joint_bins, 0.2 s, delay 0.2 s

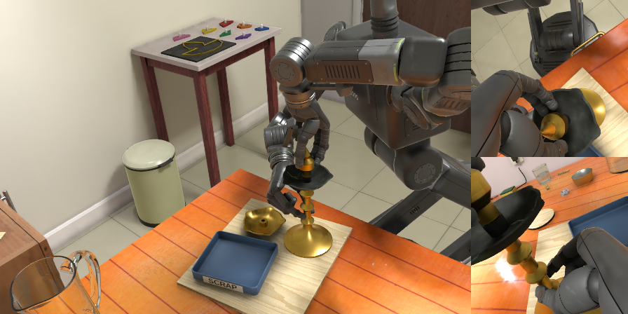R joints 46 3 -60 105 -137 50 -112, 360 247 93, -41 78 -47, 88 47 0, 3, tips 16 34 124, 16 60 125, 7 45 63, -10 43 56, -22 42 50. L joints -18 130 44 118 -42 83 84, 355 250 233, 33 24 -91, 74 54 41, 39, tips 14 -20 125, 24 -74 126, 6 -74 126, -10 -40 61, -21 -39 55. Torso joints 186. Base. Camera 635 1002 758, -14 -83 -53, -97 23 -10

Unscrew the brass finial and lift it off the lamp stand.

128 128 128 128 128 128 128 0 128 128 128 128 128 128 128 128 128 128 128 128 128 128 128 121 124 141 134 113 145 47 104 128 128 128 128 128 128 128 128 128 128 128 129 128 128 129 128 128 128 128
